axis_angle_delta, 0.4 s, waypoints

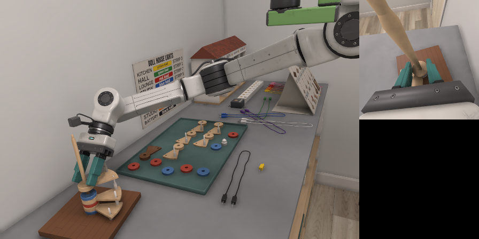R 901 319 122, -9 69 -71, 99 12 0, 38. Base. Camera 351 672 509, 51 -77 -38, -85 -51 -10

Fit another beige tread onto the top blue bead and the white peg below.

position: 0.0 0.0 -1.0; rotation: -0.90 0.42 0.11 0.2; gripper: 3.0
base: 0.0 0.0 0.0
